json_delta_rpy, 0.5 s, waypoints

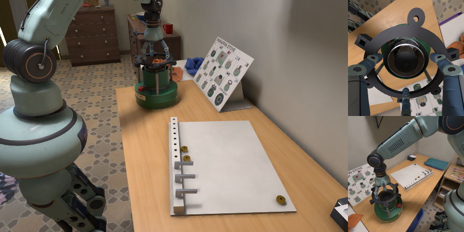R 451 343 240, 0 1 -100, 86 52 0, 116, tips 0 -65 148, 57 33 150, -59 34 150. Base. Camera 239 -846 644, 21 82 -53, 97 -26 -1

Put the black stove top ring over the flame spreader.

{"arm": {"position": {"x": -0.9, "y": -0.1, "z": -21.2}, "rotation": {"roll": 0.5, "pitch": 0.2, "yaw": 0.4}, "grip": 1.00, "thumb": {"thumb_x": 0.0, "thumb_y": -33.0, "thumb_z": -12.0}, "index": {"index_x": 46.0, "index_y": 24.2, "index_z": -29.7}, "middle": {"middle_x": -45.7, "middle_y": 21.9, "middle_z": -30.0}}, "base": {"forward": 0.0, "left": -0.1, "turn_left": 0.0}}
